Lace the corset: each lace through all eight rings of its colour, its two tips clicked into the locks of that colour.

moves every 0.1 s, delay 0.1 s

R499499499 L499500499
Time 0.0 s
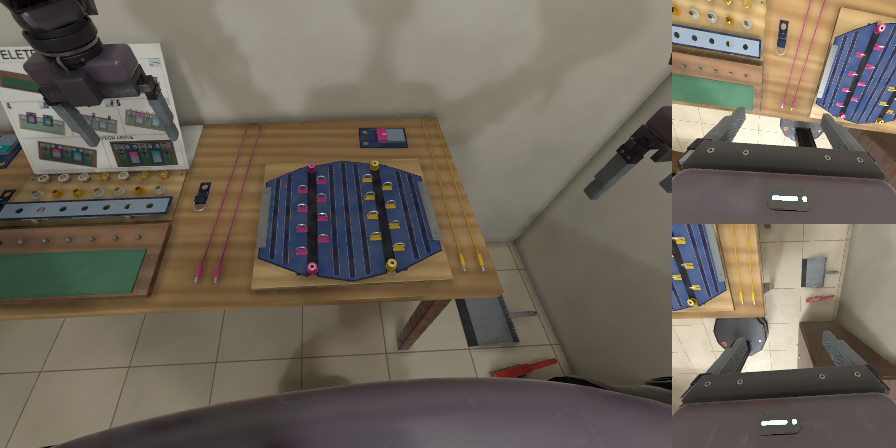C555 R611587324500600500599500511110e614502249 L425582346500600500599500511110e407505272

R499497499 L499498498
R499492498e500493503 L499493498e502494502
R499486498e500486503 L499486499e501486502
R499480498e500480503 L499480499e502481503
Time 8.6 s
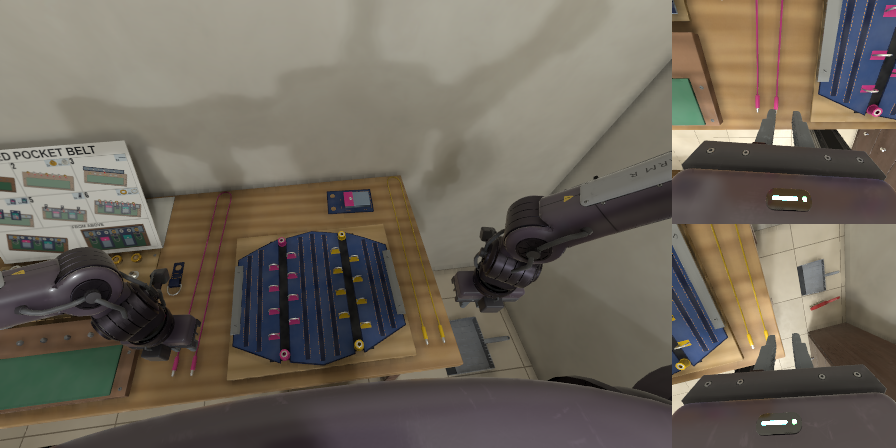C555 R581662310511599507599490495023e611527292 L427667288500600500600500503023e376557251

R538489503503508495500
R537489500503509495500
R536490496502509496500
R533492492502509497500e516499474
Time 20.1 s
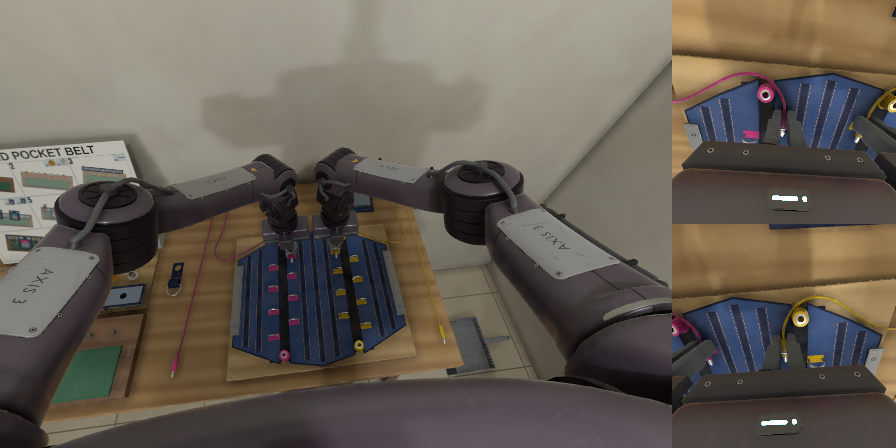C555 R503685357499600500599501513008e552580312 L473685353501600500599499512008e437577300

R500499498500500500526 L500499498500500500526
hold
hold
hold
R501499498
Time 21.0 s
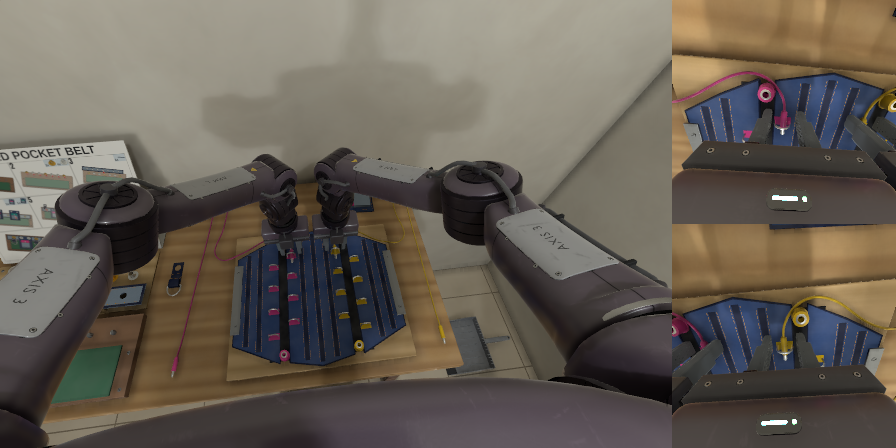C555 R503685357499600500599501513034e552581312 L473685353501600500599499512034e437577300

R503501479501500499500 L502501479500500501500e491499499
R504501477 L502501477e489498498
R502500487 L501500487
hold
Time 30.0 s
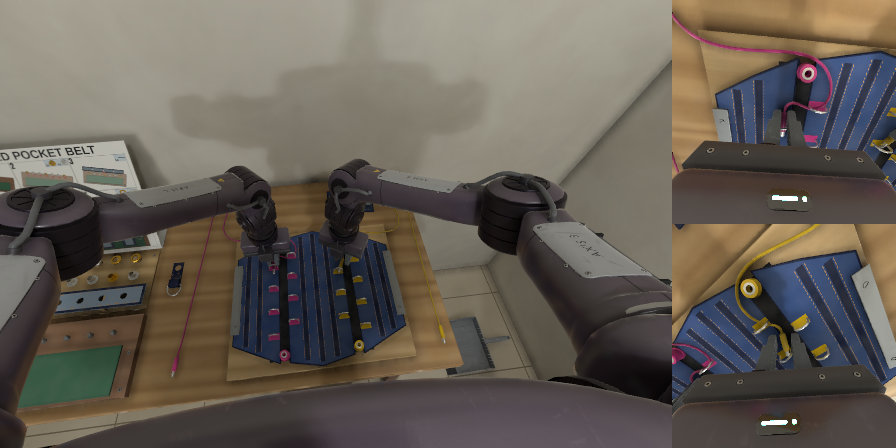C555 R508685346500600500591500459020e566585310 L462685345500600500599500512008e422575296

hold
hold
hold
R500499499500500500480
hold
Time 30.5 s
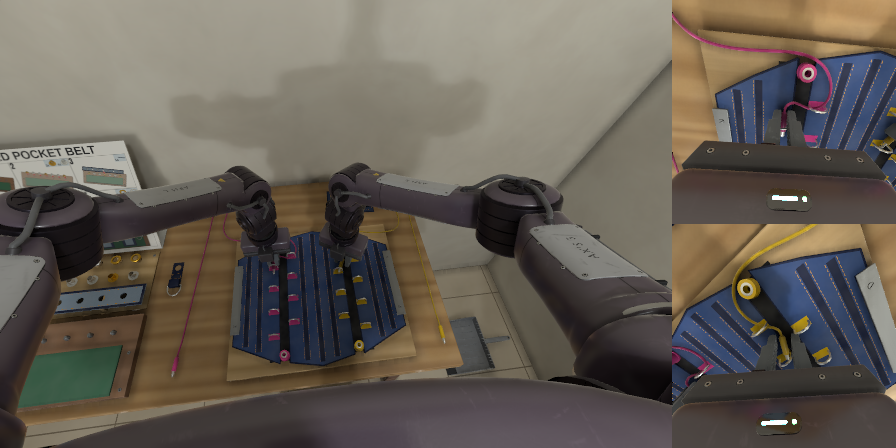C555 R508686346500600500591500459020e565586310 L462685345500600500599500512008e422575296

hold
hold
hold
hold
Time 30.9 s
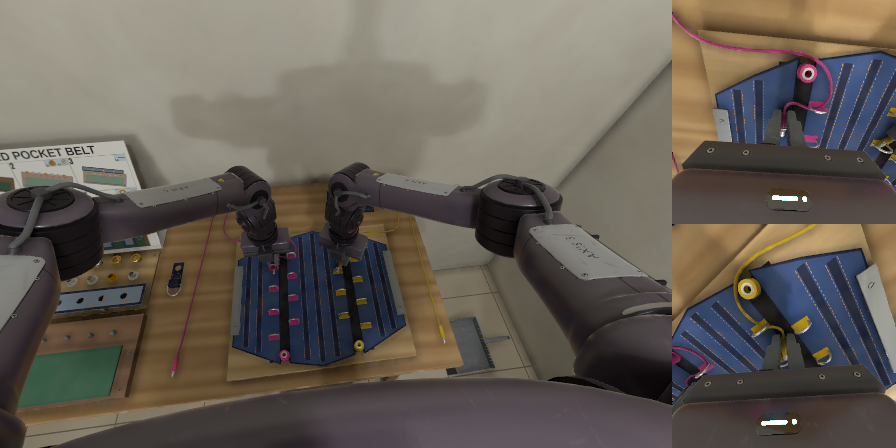C555 R508686346500600500591500459008e565586310 L462685345500600500599500512008e422575296

R500498500
R500496502
R500494504500499500500
R501491505500496500500e495492504
R502488505500492500500e497489505
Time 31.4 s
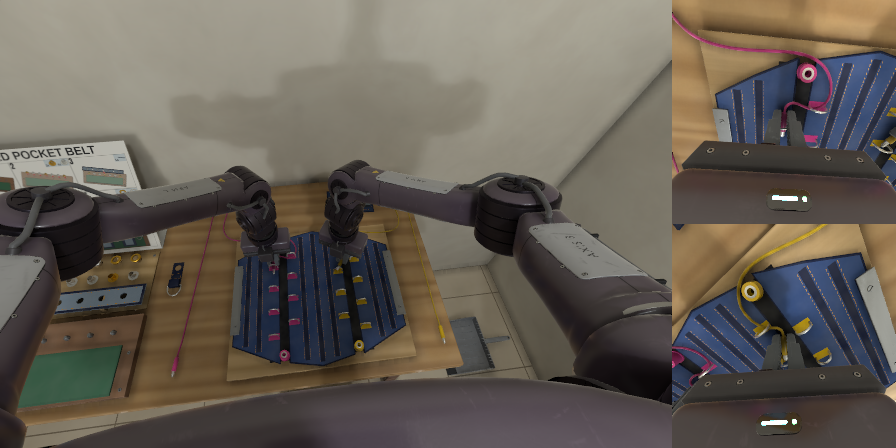C555 R508684348500600500592500461008e565584311 L462685345500600500599500512008e422575296

R504486506500488500500
R507487508500485500500
R511491511500483500500
R512495513500482500500
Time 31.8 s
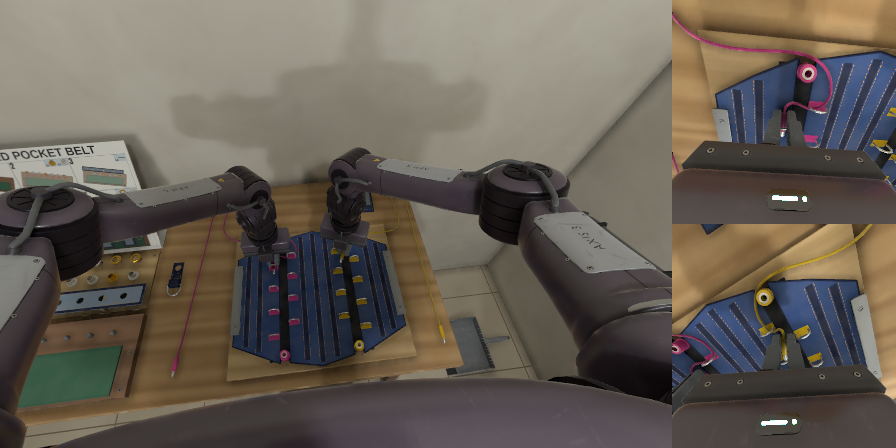C555 R510680351500600500597500476008e566580312 L462685345500600500599500512008e422575296

R511498513501482500500
R509500511501484500500
R507501508500486500500
R504500505500489500500
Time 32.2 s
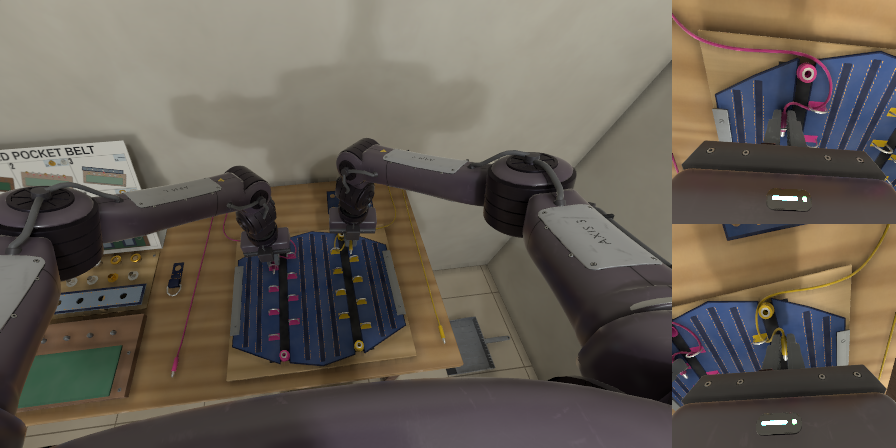C555 R514679357500600500600500503008e566578313 L462685345500600500599500512008e422575296

hold
hold
hold
hold
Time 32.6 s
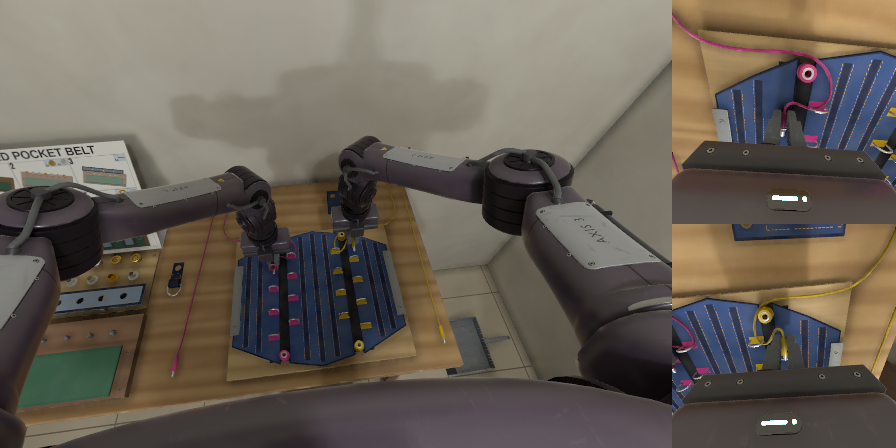C555 R515679358500600500599500512008e565577313 L462685345500600500599500512008e422575296

hold
R500499498
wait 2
R500505498
R501511498
R501513499
R501512498
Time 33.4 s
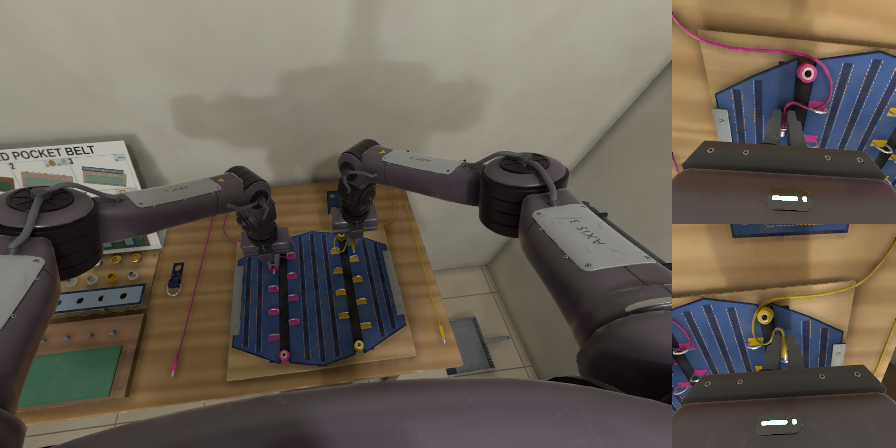C555 R515682358500600500599500512008e563579313 L462685345500600500599500512008e422575296

R501507492
R502501486
R503499482e510498500
R503499482
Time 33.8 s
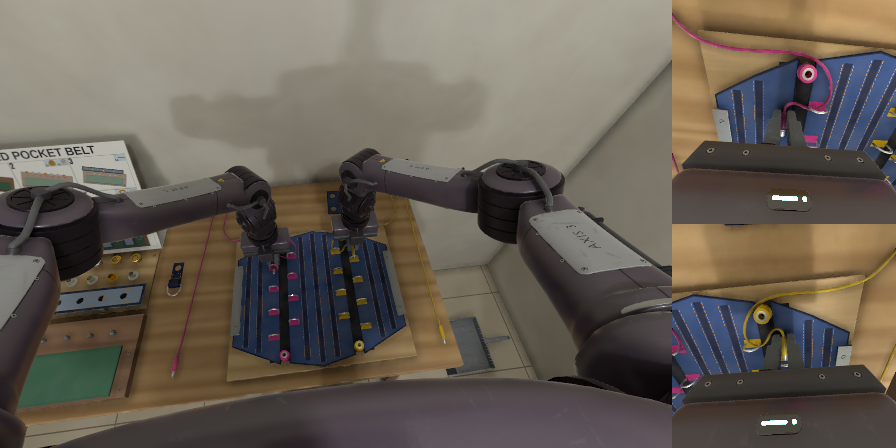C555 R515685355500600500599500512008e565580312 L462685345500600500599500512008e422575296

R502498489
hold
hold
hold
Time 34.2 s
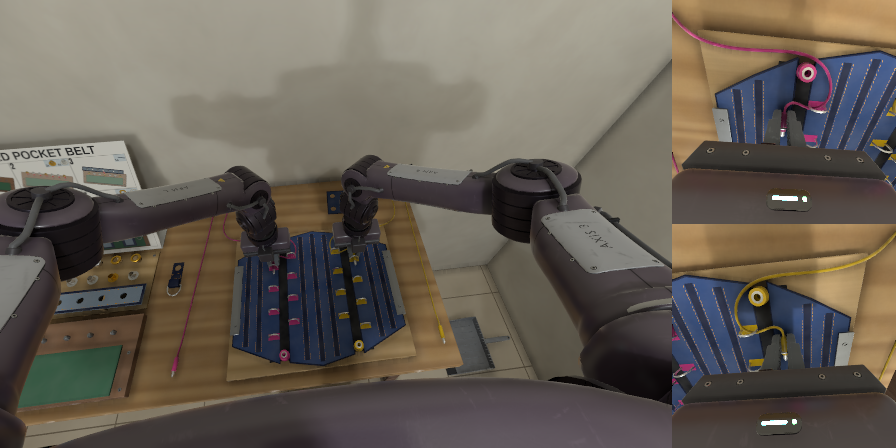C555 R516685351500600500599500512008e569580312 L462685345500600500599500512008e422575296

R500499498
R500499498500500500526 L500499498500500500526
hold
hold
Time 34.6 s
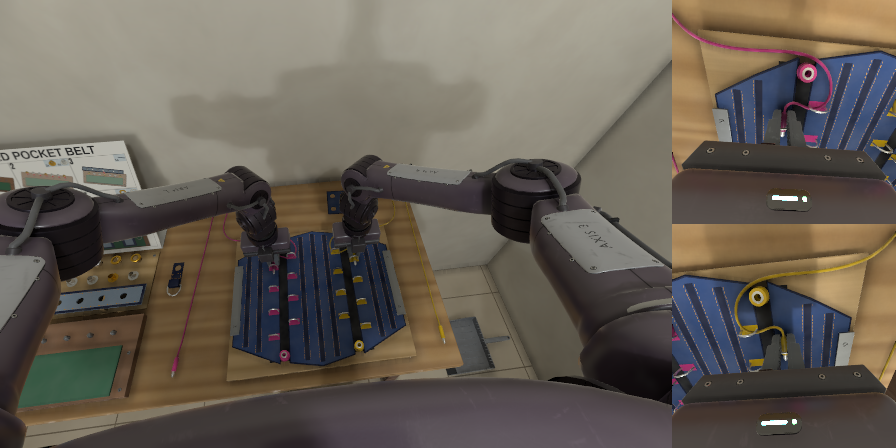C555 R516685351500600500599500512008e569580312 L462685345500600500599500512008e422575296

hold
hold
hold
R501500492 L501500492
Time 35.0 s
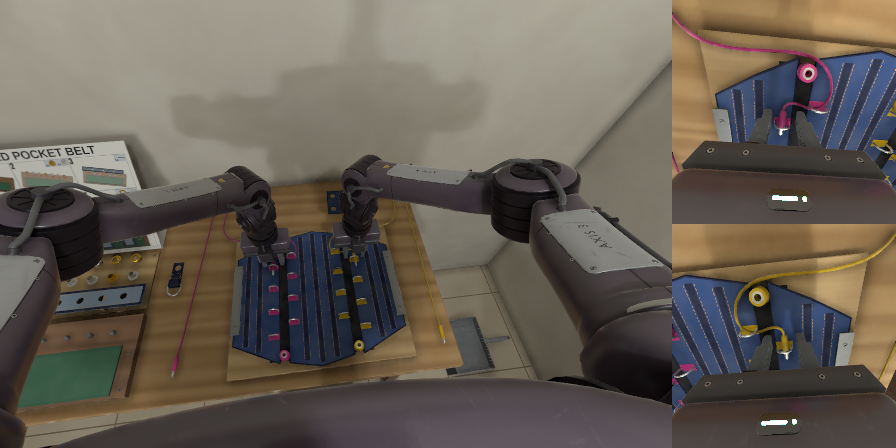C555 R516685351500600500599500512034e568580312 L462685345500600500599500512034e422575296

R503502479 L503502479
R503502477 L503502477
R501500487 L501500487
hold
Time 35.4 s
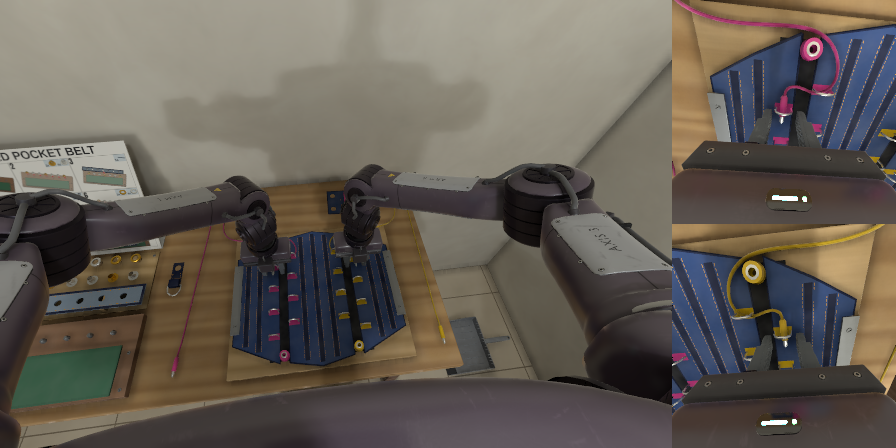C555 R517686344500600500599500512034e573581311 L463686338500600500599500512034e418576295

R501500500
hold
hold
R500499498500500500466 L501499498500500500466
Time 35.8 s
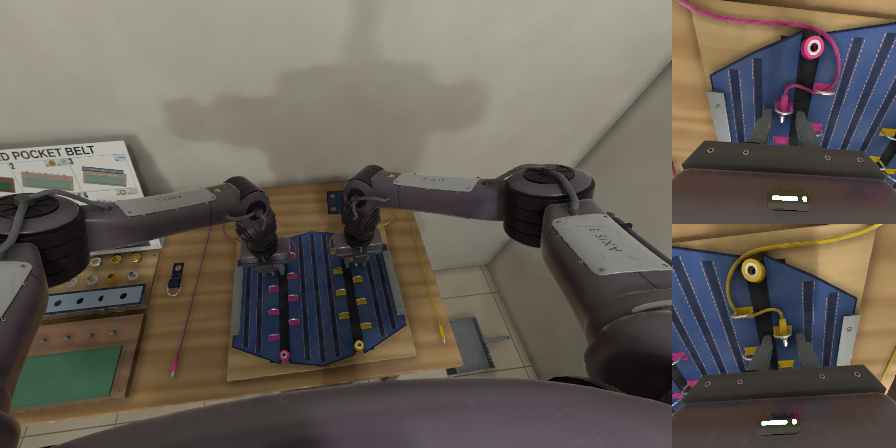C555 R517686344500600500599500512034e573581311 L463686338500600500599500512034e418576294

hold
hold
hold
hold
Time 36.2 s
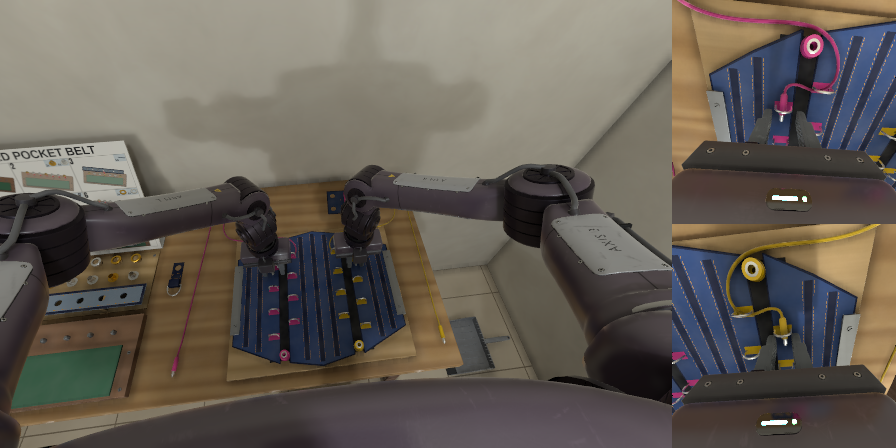C555 R517686344500600500599500512015e573581311 L463686338500600500599500512034e418576295

hold
hold
hold
hold
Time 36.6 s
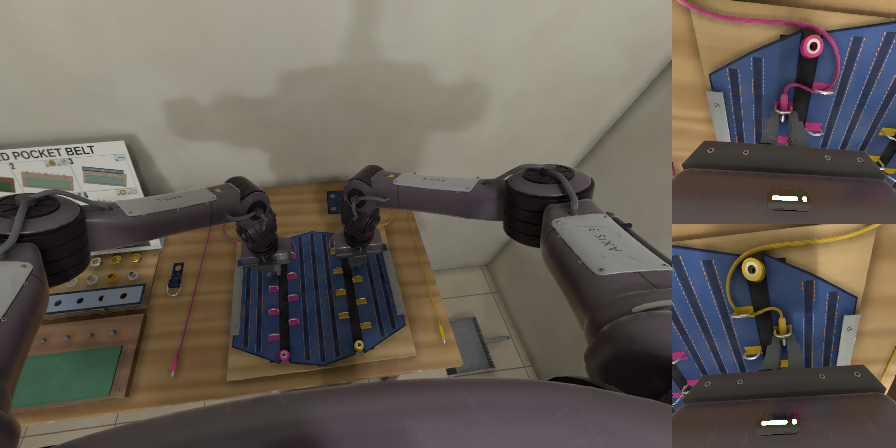C555 R517686344500600500599500512008e573581311 L463686338500600500599500512009e418576294

hold
R501499497 L500499496
R502499484 L501499484e496498499
R504499473 L503499474
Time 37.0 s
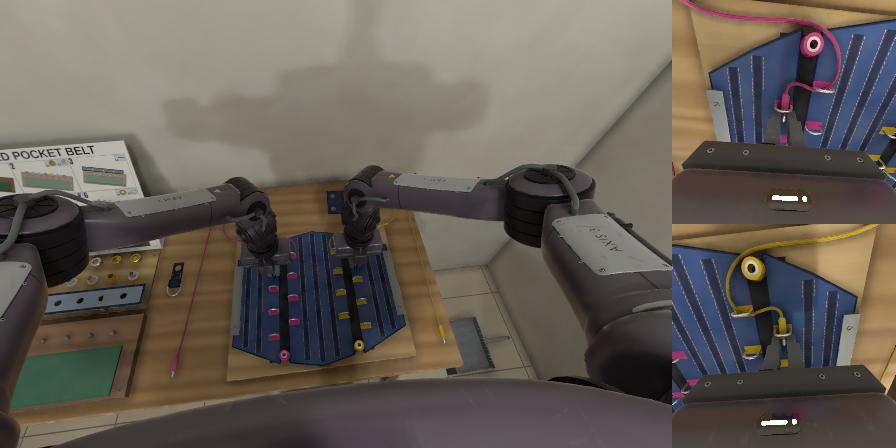C555 R517686341500600500599500512008e575581310 L463686335500600500599500512008e416576294

R503498479 L503499479
R501499491
L500499499
R500500500
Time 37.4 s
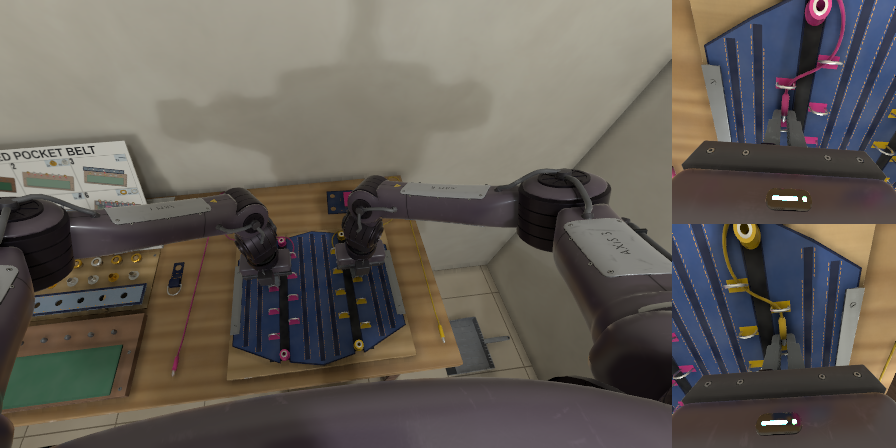C555 R518686337500600500599500512008e577582310 L464686331500600500599500512008e414576293

hold
hold
R501499498501500500510 L501499498500500500510
hold
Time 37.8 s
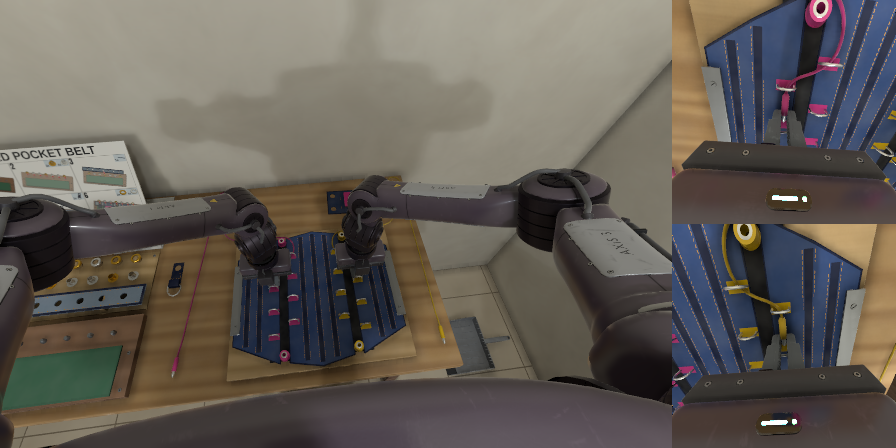C555 R518686337500600500599500512008e578582309 L464686331500600500599500512008e414576293

hold
hold
hold
hold
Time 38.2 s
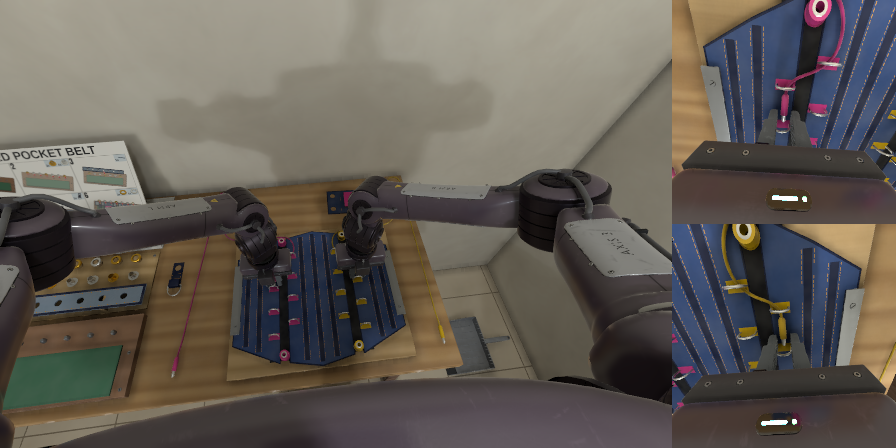C555 R518686337500600500599500512018e578582309 L464686331500600500599500512018e414576293

R500499500 L500499500
R498499510 L498499510
R497500521 L497499520
R498500517 L498500516
hold
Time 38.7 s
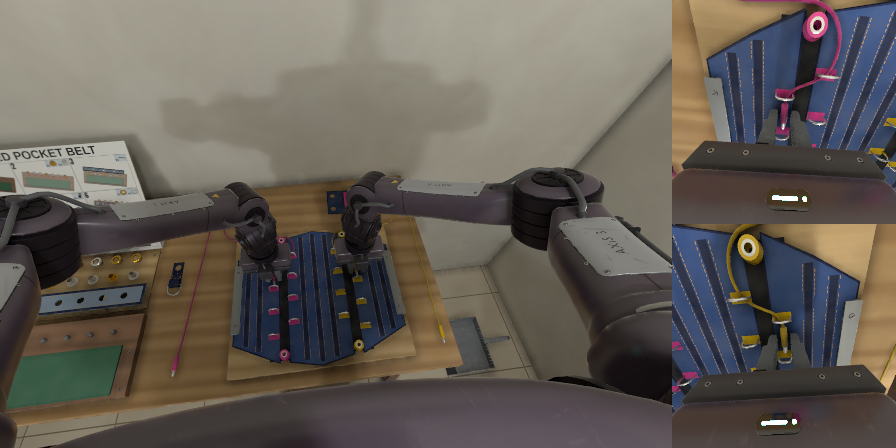C555 R517686342500600500599500512018e575582311 L463686336500600500599500512018e416576294

L500499499
R501498498500500500500
hold
hold
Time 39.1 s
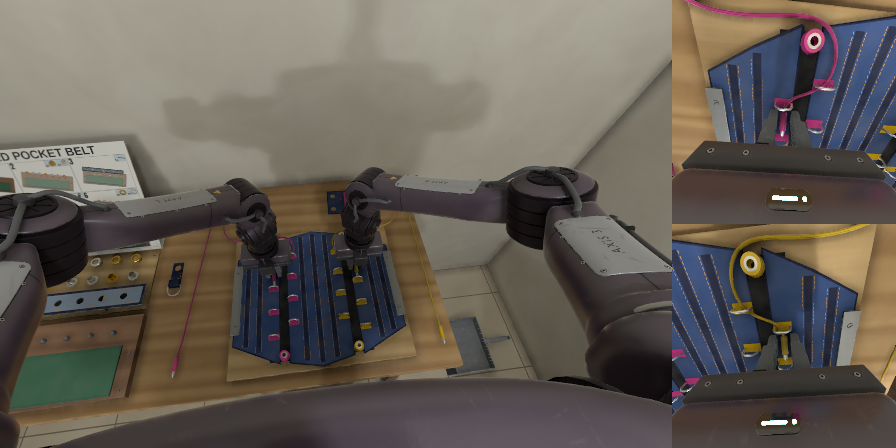C555 R517686343500600500599500512018e574581311 L463686337500600500599500512018e417576294

hold
hold
hold
R500500499
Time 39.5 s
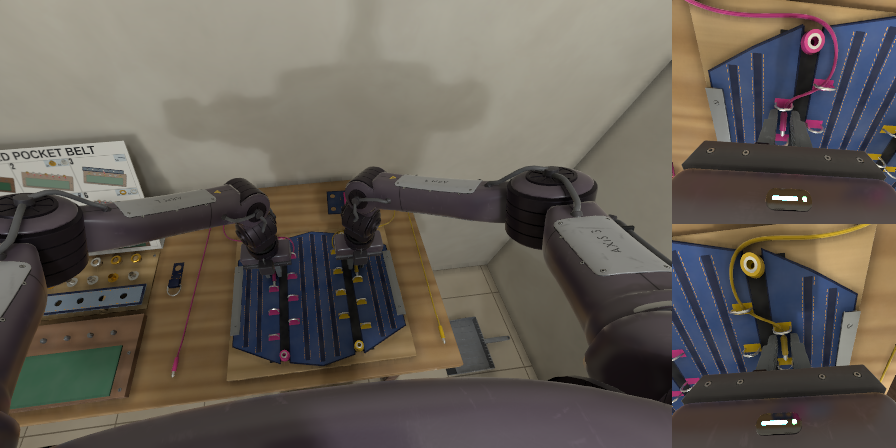C555 R517686343500600500599500512018e574581310 L463686337500600500599500512018e417576294

hold
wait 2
R500499499500500500482 L500499499500499500482
hold
hold
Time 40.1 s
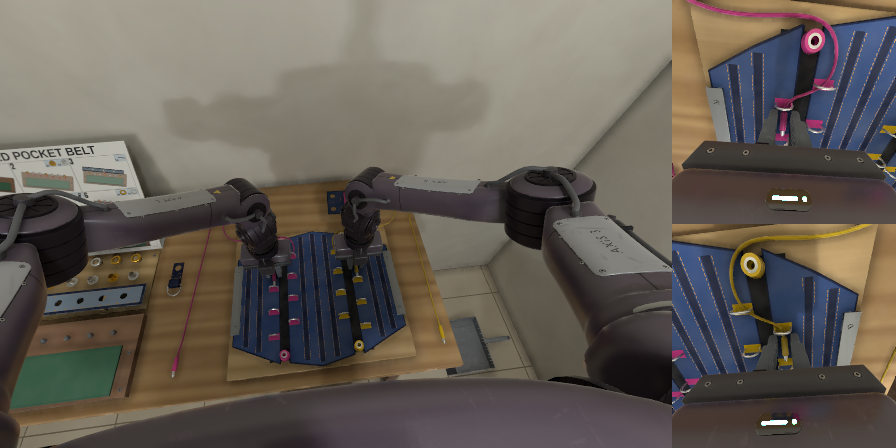C555 R517686343500600500599500512018e574582310 L463686337500600500599500512018e417576294

hold
hold
hold
R496493499 L505493500
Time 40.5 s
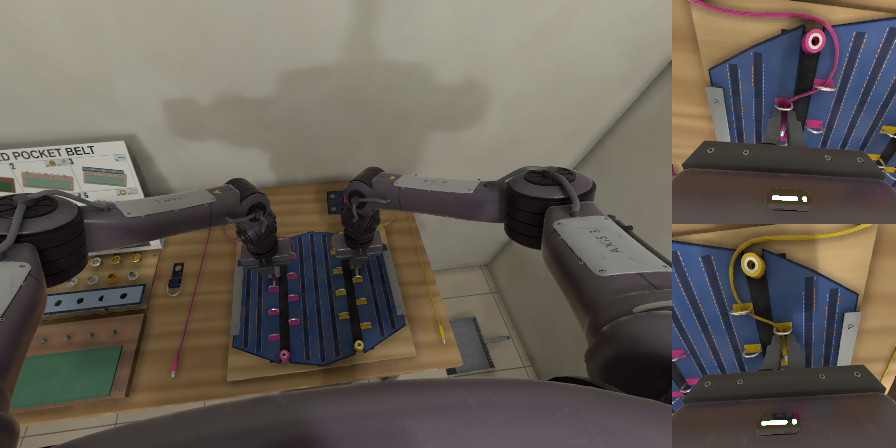C555 R517686343500600500599500512008e574582310 L463686337500600500599500513008e417576294

R486480499 L514480502
R477474505 L521475509
R475482515e469491508 L520482520
R479495517 L516494523
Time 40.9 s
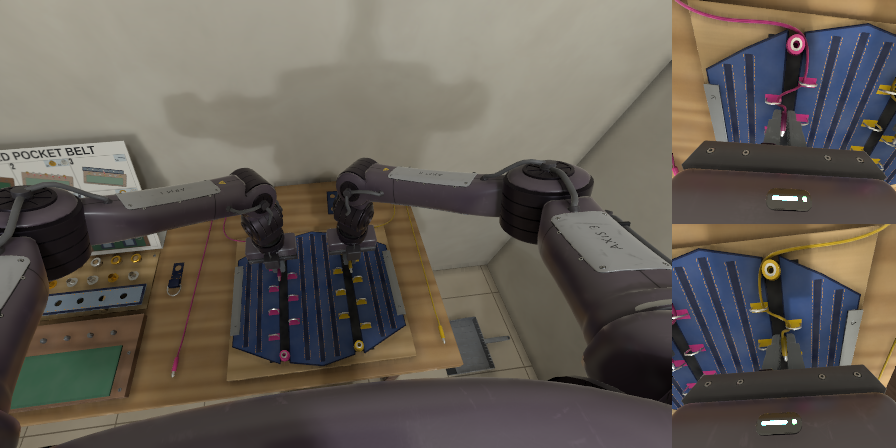C555 R510679346500600500599500512008e567578313 L470679340500600500599500512008e423573298

R485502512 L512502516
R491508505 L508508506501500500500
R497512499 L504512500e513505502
R500513496 L501513497
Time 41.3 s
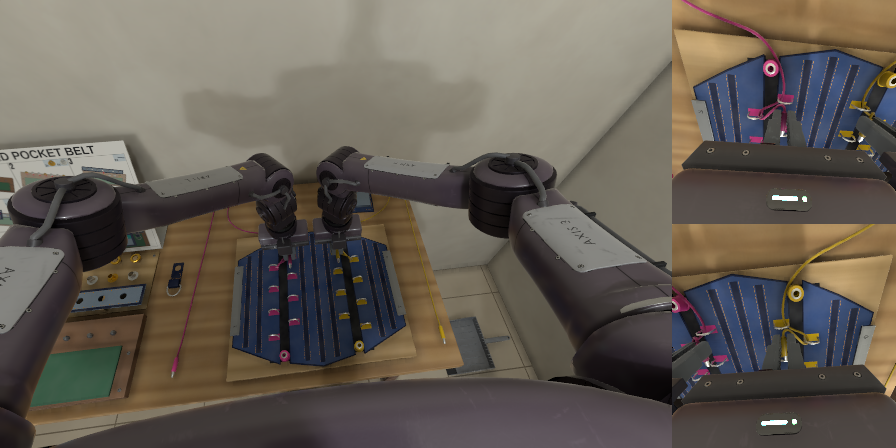C555 R504680350500600500599500512008e560579312 L474680346500600499599500513008e429575298

R501511495 L500511495
R502508491 L500508490
R503503480 L502503480
R503500477 L502500478
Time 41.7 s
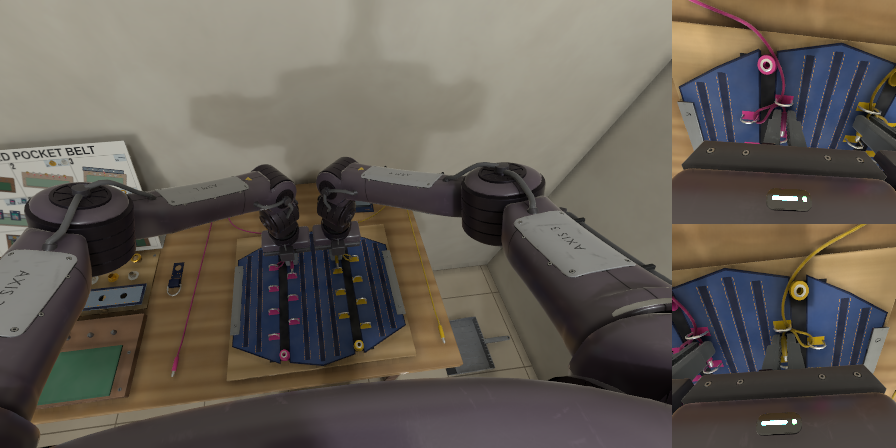C555 R504686347500600500599500512008e561582311 L474685343500600500599500513008e428577298

R502498486 L501499486
hold
L500499499
R500500499
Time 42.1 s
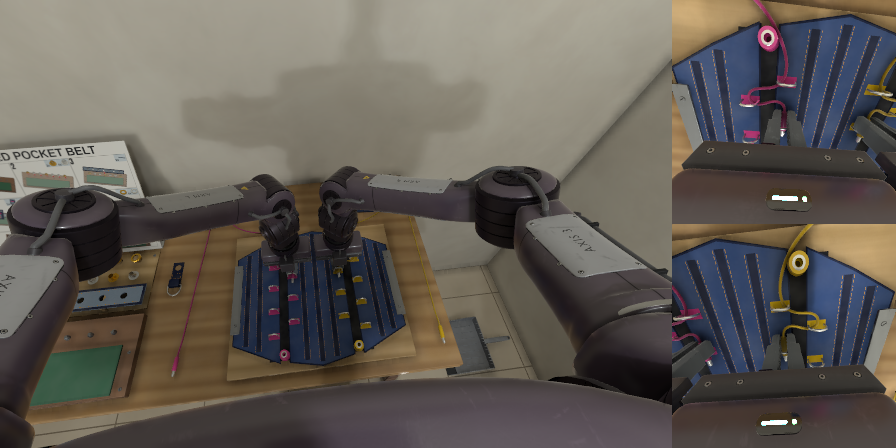C555 R505685343500600500599500512008e564582312 L475685339500600500599500513008e426577298

hold
hold
hold
hold
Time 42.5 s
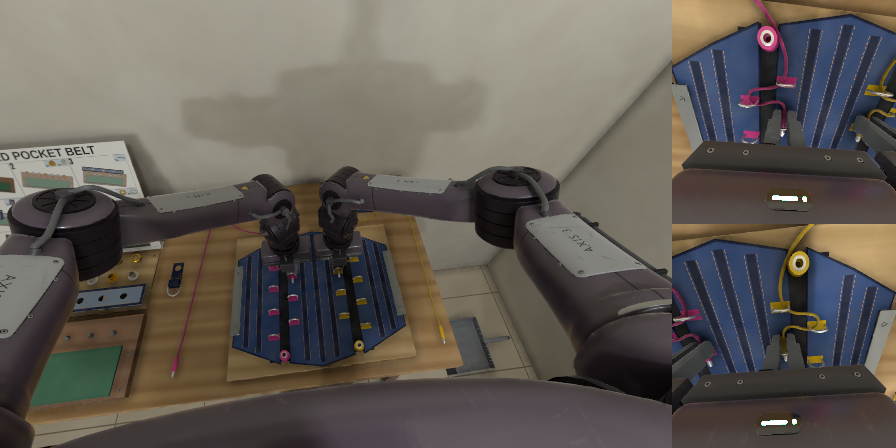C555 R505685342500600500599500512008e564582311 L475685339500600500599500513008e426577297

hold
hold
R500499499500500500526 L500499499500500500526
hold
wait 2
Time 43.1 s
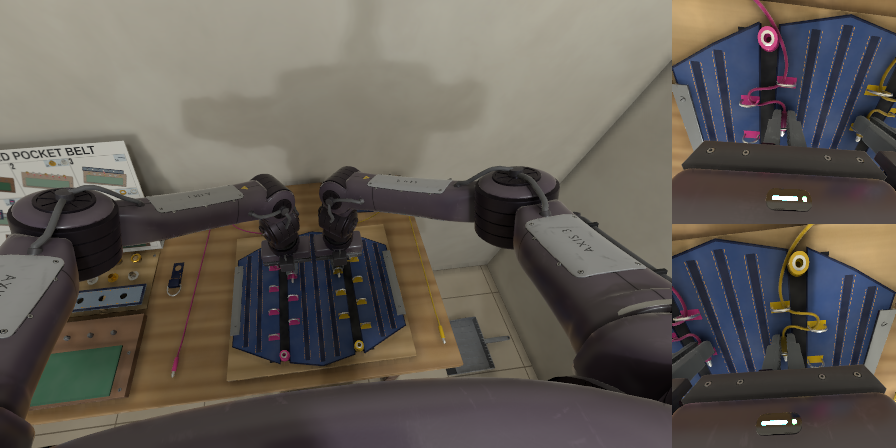C555 R505685342500600500599500512008e564582311 L475685339500600500599500513009e426577297

hold
hold
R501500492 L501500493
R503501480 L502502481
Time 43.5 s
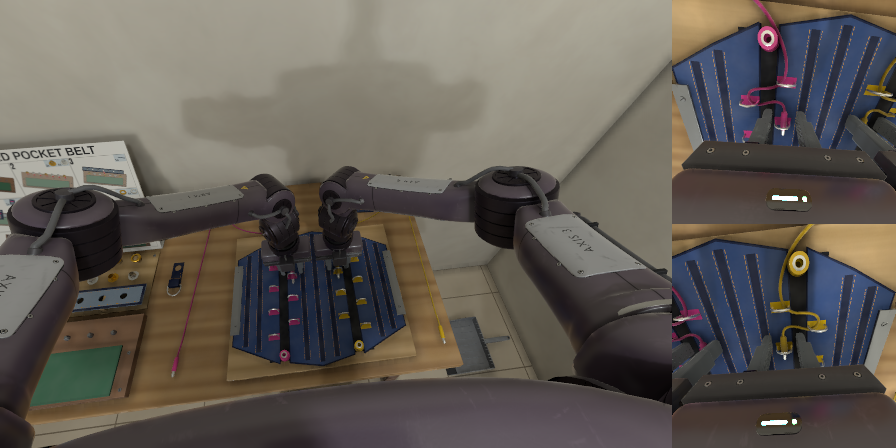C555 R505685342500600500599500512034e564582311 L475685338500600500599500513034e426577297

R504502477 L503502477
R502500486 L502501486
hold
L500500499
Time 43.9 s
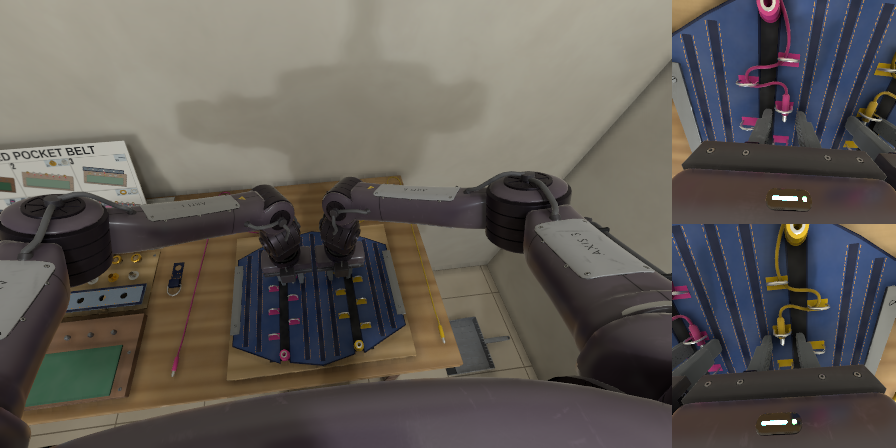C555 R506686336500600500599500512034e568584311 L476686332500600500599500513034e423578296

hold
hold
R500499498500500500466 L500499498500500500466
hold
